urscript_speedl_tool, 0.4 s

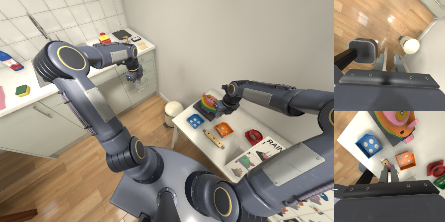R 307 572 332, 0 100 0, 99 0 13, 7. L -189 530 539, 0 100 0, 37 0 93, 29. Base. Camera 749, 0 85 53, 100 0 0

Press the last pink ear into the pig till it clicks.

speedl(in_tool([0.112, 0.049, -0.083, 0.00, -0.01, 1.18]), a=5) # right
rq_move(255) # right
speedl(in_tool([0.000, 0.000, 0.000, 0.00, 0.00, 0.00]), a=5) # left
rq_move(189) # left
set_base([0.000, 0.000, 0.000])
